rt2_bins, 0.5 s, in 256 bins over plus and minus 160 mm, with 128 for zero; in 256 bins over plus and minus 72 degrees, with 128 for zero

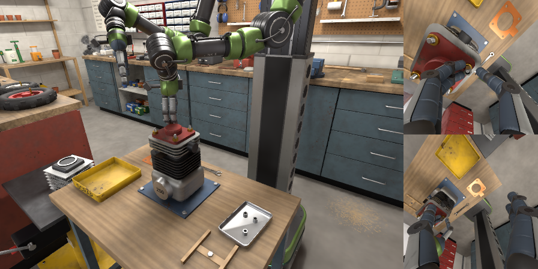R 535 -335 385, 0 0 -100, -59 -81 0, 126, tips 0 -75 146, 12 74 147, -12 74 147. L 506 -140 254, 0 0 -100, -84 -54 0, 19, tips 0 18 146, 12 -18 147, -12 -18 147. Base. Camera 1027 395 549, -70 -56 -44, -61 79 -4

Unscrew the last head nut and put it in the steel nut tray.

0 128 128 128 128 128 128 0 128 128 128 128 128 128 128 128 128 128 129 128 129 128 90 247 128 121 128 128 134 128 128 135 128 128 128 128
